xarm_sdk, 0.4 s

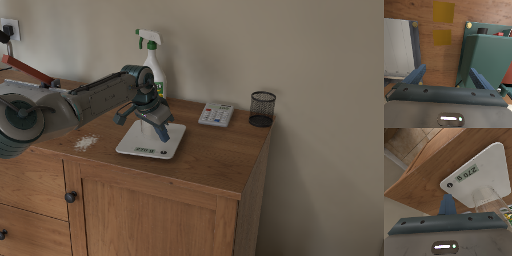R 590 -654 874, 39 -21 -90, 47 88 0, 0. L 725 239 954, 0 0 -100, 0 100 0, 110. Camera -428 -1066 1444, 85 28 -44, 33 -94 4
right.set_servo_cartesian([589.5, -654.3, 873.7, 180.0, 26.0, 151.9])
right.set_gripper_position(0)
left.set_servo_cartesian([724.9, 239.4, 954.4, 179.9, -0.1, 180.0])
left.set_gripper_position(850)

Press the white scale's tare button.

right.set_servo_cartesian([553.6, -665.3, 926.7, 180.0, 26.0, 152.2])
right.set_gripper_position(386)
left.set_servo_cartesian([724.1, 239.0, 954.8, 179.9, -0.1, 180.0])
